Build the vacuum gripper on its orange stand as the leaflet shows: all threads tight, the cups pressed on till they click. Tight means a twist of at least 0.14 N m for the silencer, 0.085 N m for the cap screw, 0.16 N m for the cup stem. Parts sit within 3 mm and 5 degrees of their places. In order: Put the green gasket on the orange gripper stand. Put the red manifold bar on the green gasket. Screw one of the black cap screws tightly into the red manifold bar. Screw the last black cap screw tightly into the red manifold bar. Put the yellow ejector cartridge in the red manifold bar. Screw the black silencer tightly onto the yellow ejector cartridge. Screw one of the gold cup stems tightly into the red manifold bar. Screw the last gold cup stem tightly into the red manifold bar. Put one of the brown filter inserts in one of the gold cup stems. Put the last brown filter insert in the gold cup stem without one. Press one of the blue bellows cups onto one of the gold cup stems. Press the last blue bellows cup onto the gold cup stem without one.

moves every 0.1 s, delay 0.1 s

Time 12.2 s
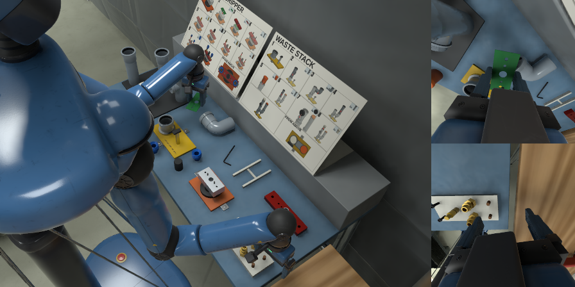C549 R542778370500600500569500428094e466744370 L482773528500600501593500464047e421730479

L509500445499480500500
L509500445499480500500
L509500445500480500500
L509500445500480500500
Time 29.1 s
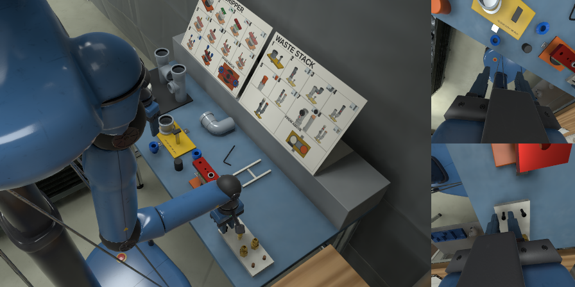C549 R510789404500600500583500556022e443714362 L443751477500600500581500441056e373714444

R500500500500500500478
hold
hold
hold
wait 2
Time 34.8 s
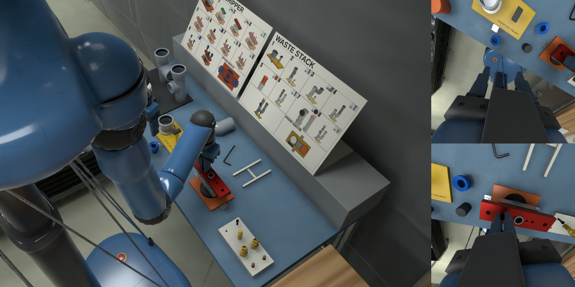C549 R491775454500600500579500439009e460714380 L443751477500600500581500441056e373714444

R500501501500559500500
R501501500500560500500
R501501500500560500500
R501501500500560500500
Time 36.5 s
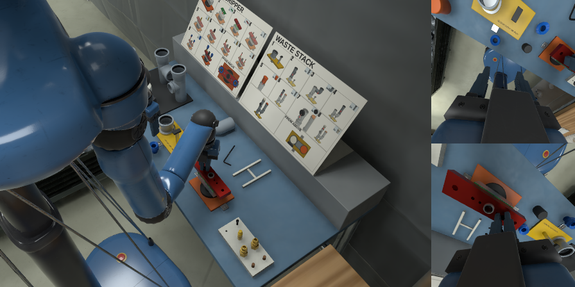C549 R492775454500600500402500518010e461714381 L443751477500600500581500441056e373714444

hold
hold
R500500500
R500500500500496500500
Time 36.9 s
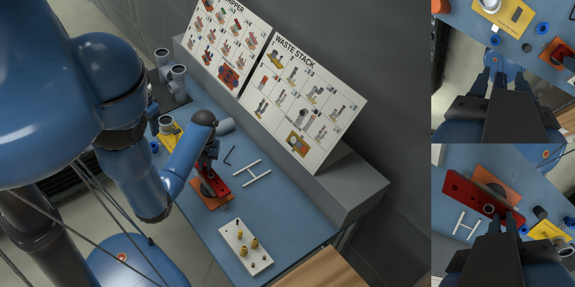C549 R492775454500600500402500518016e461714381 L443751477500600500581500441056e373714444

R500500500500475500500
R500500500500453500500
R500500500500443500500
R500499500500441500500
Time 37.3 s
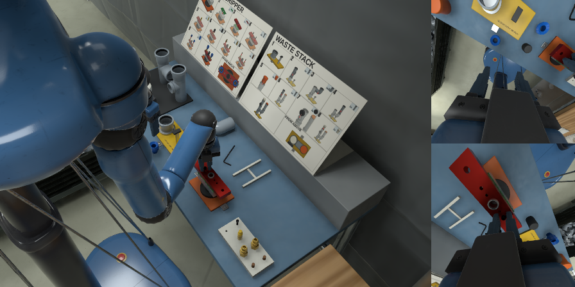C549 R492775454500600500404500470016e461714381 L443751477500600500581500441056e373714444

R500499500500441500500
R500500500500441500500
R500500500500441500500
R500500499500442501500
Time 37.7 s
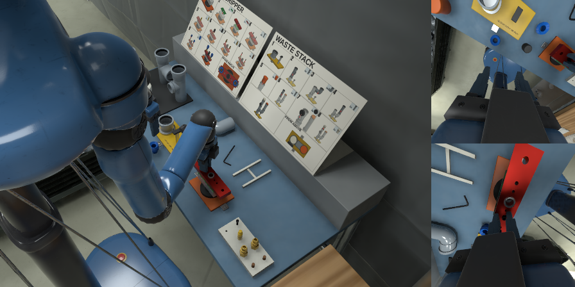C549 R492775454500600500464500407016e461714381 L443751477500600500581500441056e373714444

R500500500500441501500
R500500500500441500500
R500499500500441500500
R500499500500441500500
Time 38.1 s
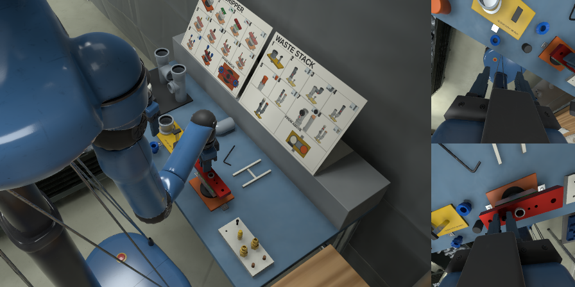C549 R492775454500600500560500420016e461714381 L443751477500600500581500441056e373714444

R500500500500442500500
R500500500500441500500
R500500500500441500500
R500500500500441500500
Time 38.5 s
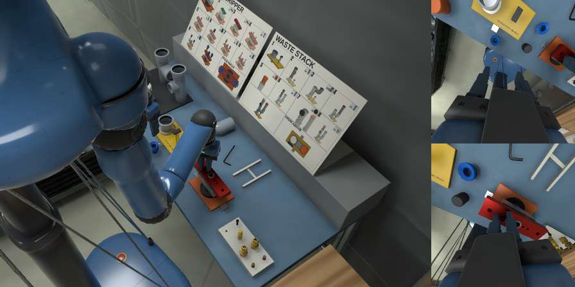C549 R492775454500600500599500485016e461714381 L443751477500600500581500441056e373714444

R500500499500441500500
R500499499500442500500
R500499500500442500500
R500500500500441500500
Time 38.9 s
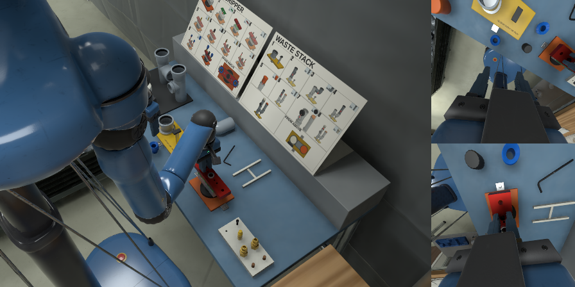C549 R492775454500600500573500568016e461714380 L443751477500600500581500441056e373714444

R499500500500441500500
R499500500500441500500
R500500500500441500500
R500499500500442500491
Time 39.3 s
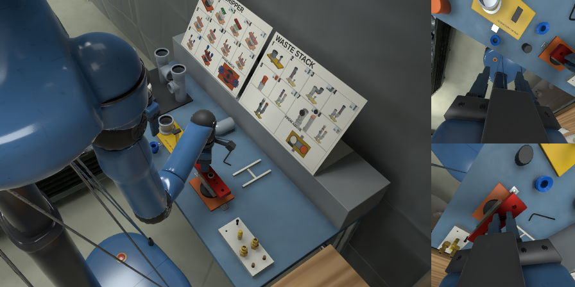C549 R492775454500600500481500598016e461714381 L443751477500600500581500441056e373714444

R500499500500441500500
R500500500500445500484
R500500500500466500500
hold
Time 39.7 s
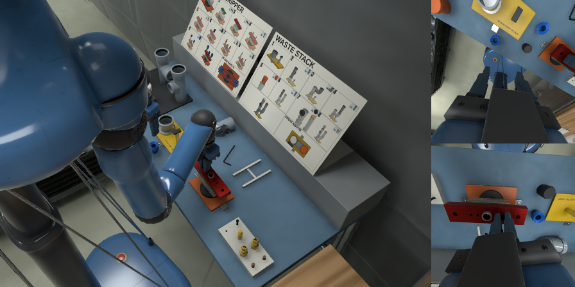C549 R492775454500600500420500560008e461714381 L443751477500600500581500441056e373714444

hold
R500500500500504500500
R500500500500525500500
R500500500500547500500
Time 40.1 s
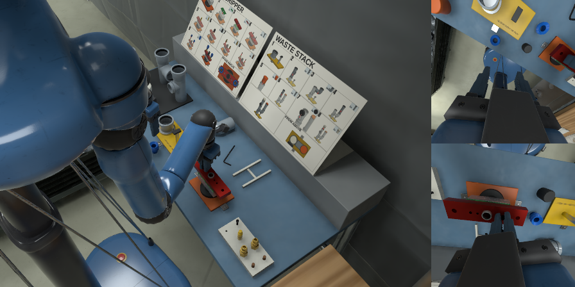C549 R492775454500600500424500565008e461714381 L443751477500600500581500441056e373714444

R500500500501557500500
R500500500501558500500
R500500500500558500500
R500500500500559500500
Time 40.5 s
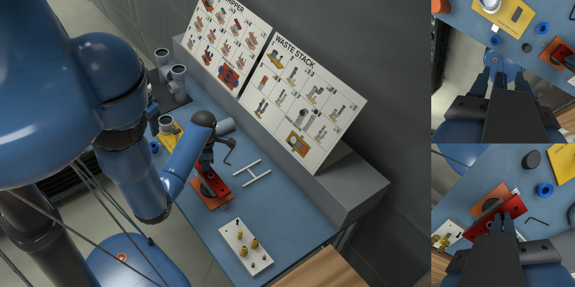C549 R492775454500600500510500599008e460714380 L443751477500600500581500441056e373714444

R500500500500559500500
R500500501500559500500
R500500501500559500500
R500500501500559500500
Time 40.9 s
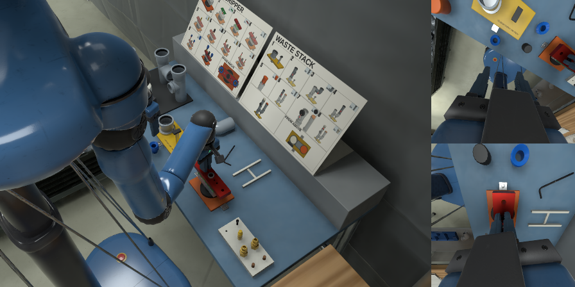C549 R492775454500600500584500554008e460714380 L443751477500600500581500441056e373714444

R500500501500559500500
R500500501500558500500
R500500501500559500500
R501500501501559500500
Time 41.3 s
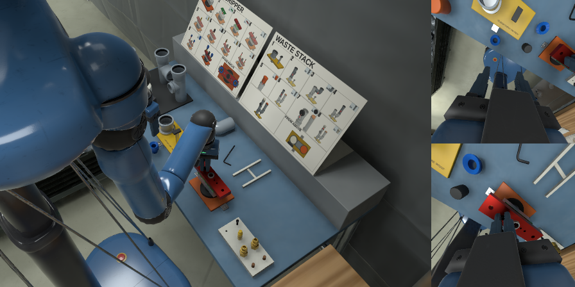C549 R492775454500600500598500479008e460714380 L443751477500600500581500441056e373714444

R501500501501559500500
R501500501500559500500
R501500501500558500500
R501500501500558499500
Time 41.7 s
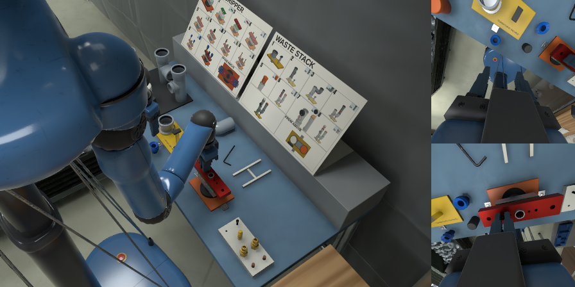C549 R491775454500600500544500410008e461714381 L443751477500600500581500441056e373714444

R501500501500559499500
R501500501500559499500
R501500500500559500500
R501500500500559500500
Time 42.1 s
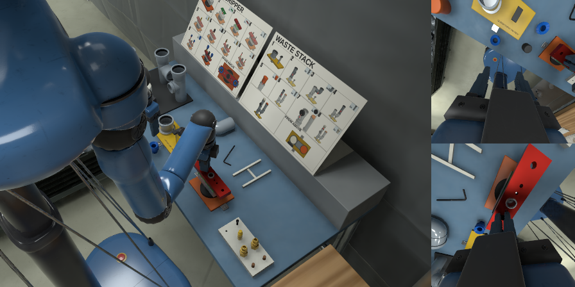C549 R491775454500600500448499415008e461714381 L443751477500600500581500441056e373714444

R501500500500559499500
R501500500500559499500
R501500500500558499500
R501500500500555500514
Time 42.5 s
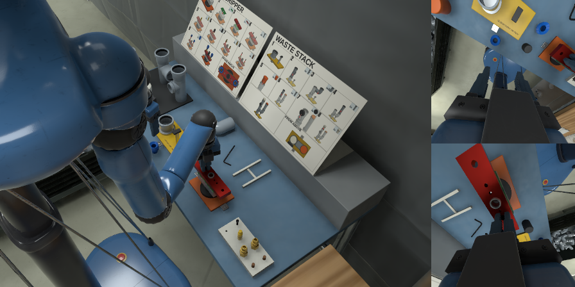C549 R491775454500600500403500477008e461714381 L443751478500600500581500441056e373714444

R501500500500534500508
R501500500500512499500
hold
hold
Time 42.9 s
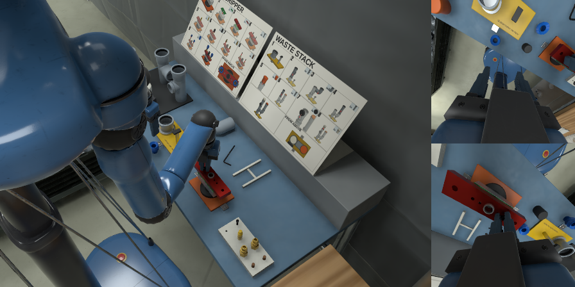C549 R492775454500600500402500519017e461714381 L443751477500600500581500441056e373714444

hold
hold
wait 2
R499500500500475500500
R500500500500450500500
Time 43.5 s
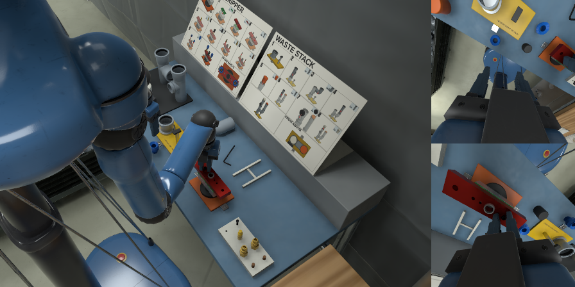C549 R492775454500600500402500518016e461714381 L443751477500600500581500441056e373714444

R500499500500442500500
R500499500500441500500
R500500500500441500500
R500500500500442500500
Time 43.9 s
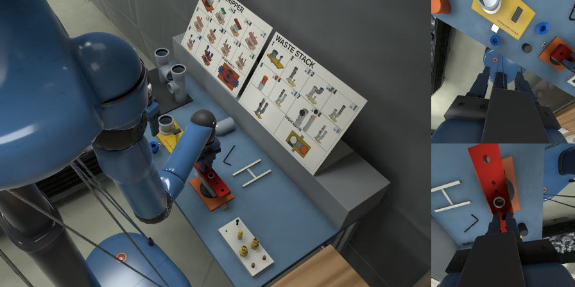C549 R492775454500600500420500440016e460714381 L443751477500600500581500441056e373714444

R500500499500441500500
R500500499500441500500
R500500500499441500500
R500499500499441500500
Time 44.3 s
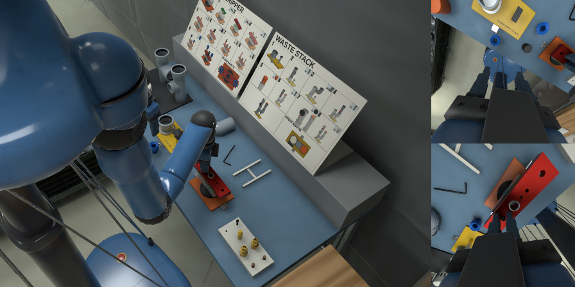C549 R492775454500600500508500400016e460714380 L443751477500600500581500441056e373714444

R500499500500441500500
R500500500500442501500
R500500500500442500500
R500500500500441500500
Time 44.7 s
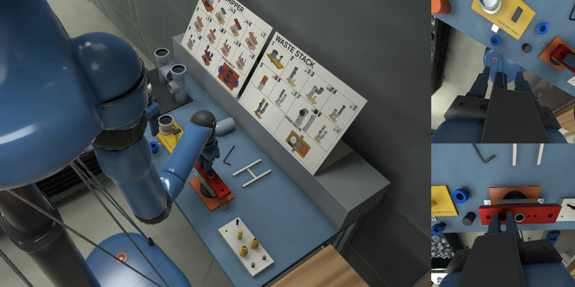C549 R492775454500600500576500435016e460714380 L443751478500600500581500441056e373714444

R499500500500441500500
R500499500500441500500
R500499500500441500500
R500500500500441500500
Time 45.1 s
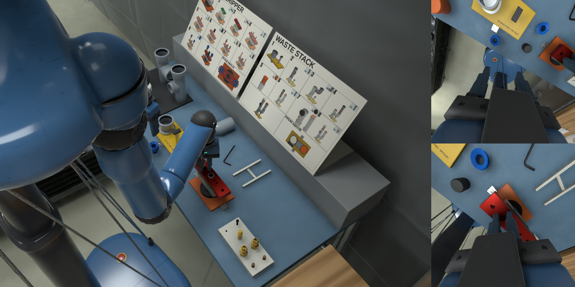C549 R492775454500600500598500519016e460714380 L443751477500600500581500441056e373714444

R500500500500441500500
R500500500500441500500
R500500500500441500500
R500500500500441500500
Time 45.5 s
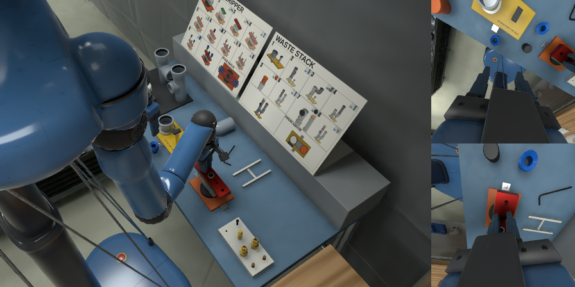C549 R492775454500600500547500588016e461714381 L443751477500600500581500441056e373714444

R500500500500442500500
R500499500500442500491
R500499500500441500500
R500500500501445500484
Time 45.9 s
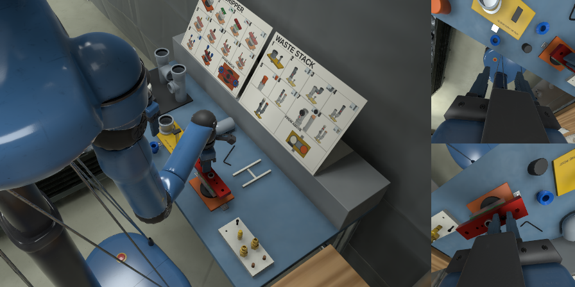C549 R492775454500600500460500592016e461714381 L443751477500600500581500441056e373714444

R500500500500466500500
R500500499500488500500
hold
R500500499500505500500
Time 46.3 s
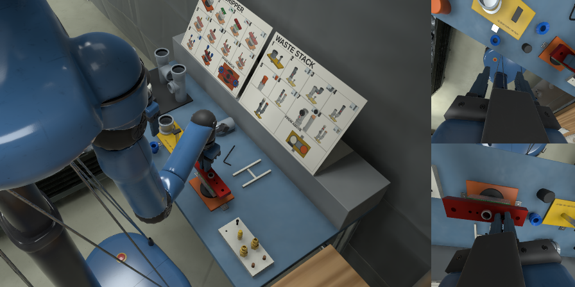C549 R492775454500600500419500559009e461714381 L443751478500600500581500441056e373714444

R500500499500525500500
R500500499500547500500
R500500500500557500500
R499500500500559500500
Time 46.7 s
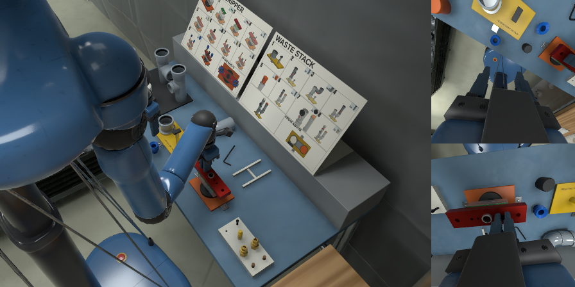C549 R492775454500600500446500584009e460714380 L443751478500600500581500441056e373714444

R499500500500559500500
R499500500500559500500
R499500500500558500500
R499500501500558500500
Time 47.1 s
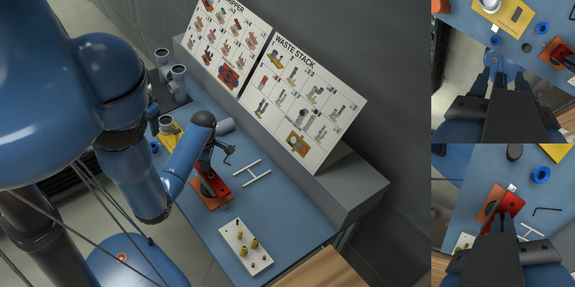C549 R492775454500600500543500590009e460714380 L443751477500600500581500441056e373714444

R500500501500559501500
R500500501500559500500
R500500501500559500500
R500500502501559500500
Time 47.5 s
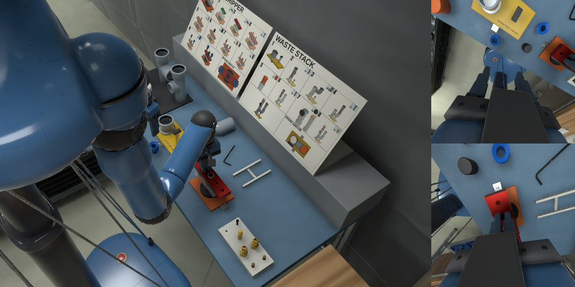C549 R492775454500600499597500523009e460714380 L443751477500600500581500441056e373714444

R500500502501559500500
R501500502501558500500
R501500502500558500500
R501500502500559499500
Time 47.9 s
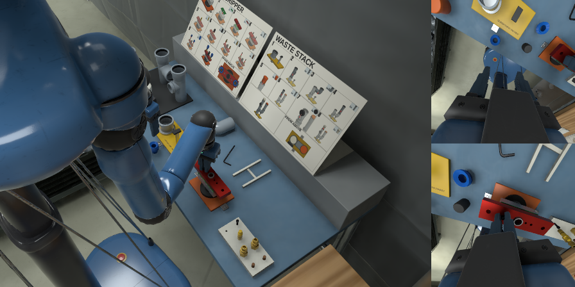C549 R491775454500600500585500448009e460714380 L443751477500600500581500441056e373714444

R501500501500559499500
R502500501501559499500
R502500501501559500500
R502500501500559499500
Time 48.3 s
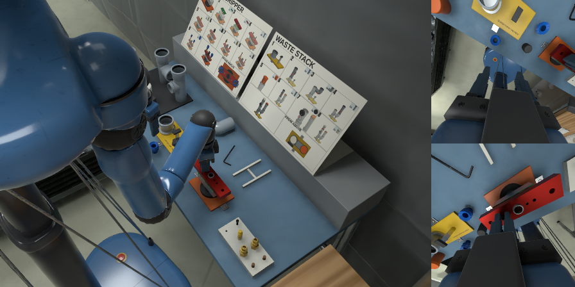C549 R491775454500600499513499401009e460714381 L443751478500600500581500441056e373714444

R502500500500559499500
R502500500500559499500
R502500500500559500500
R501500500500559499500
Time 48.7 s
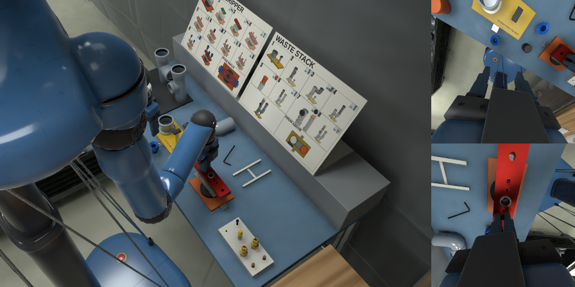C549 R491775454499600500423499437009e461714381 L443751478500600500581500441056e373714444

R501500499500559499500
R501500499500554500515
R501500499500534500507
hold
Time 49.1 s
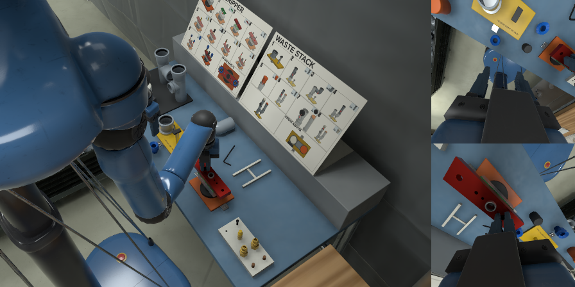C549 R492775454499600500401499513009e461714381 L443751478500600500581500441056e373714444

hold
hold
hold
hold
